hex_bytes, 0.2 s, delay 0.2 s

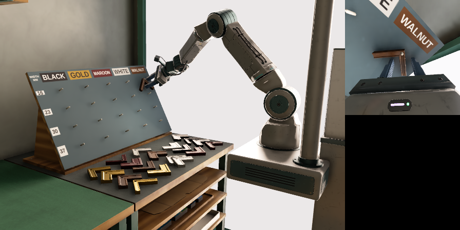R -123 178 1701, -73 47 49, 11 -63 77, 48. Camera 449, 0 20 98, 100 -1 0

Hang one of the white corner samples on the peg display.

7F67FA76F80080080090A
